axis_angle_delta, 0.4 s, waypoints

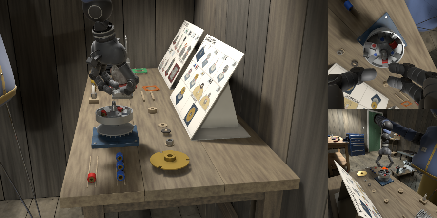R 598 -51 147, 10 29 -95, -88 47 5, 22, tips 0 -23 158, 15 21 160, -15 21 160. Base. Camera 827 -1050 456, -9 94 -34, 100 9 0

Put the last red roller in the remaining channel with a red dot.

position: -0.2 -12.0 0.3; rotation: -0.21 0.32 -0.92 25.0; gripper: 2.2; thumb: 0.0 0.0 0.0; index: 0.0 0.0 0.0; middle: 0.0 0.0 0.0
base: 0.0 0.0 0.0
